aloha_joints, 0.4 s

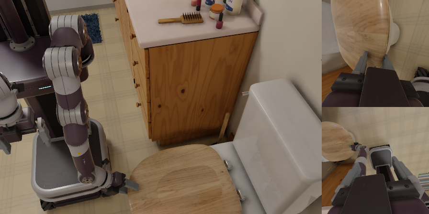R joints -34 21 15 89 0 55 34, 411 45 947, 0 0 -100, 0 -100 0, 94. L joints -8 89 56 24 -82 44 76, 393 297 472, 13 67 -73, -12 -72 -69, 44. Torso joints 619. Camera 895 293 1604, -62 16 -77, 24 97 1
[-0.140, 1.551, 0.982, 0.420, -1.430, 0.767, 1.318, 0.46, -0.588, 0.364, 0.269, 1.549, -0.002, 0.959, 0.589, 1.00, 0.619]

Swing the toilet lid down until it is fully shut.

[-0.147, 1.689, 0.867, 0.373, -1.396, 0.765, 1.273, 0.46, -0.588, 0.366, 0.269, 1.548, -0.001, 0.960, 0.588, 1.00, 0.619]
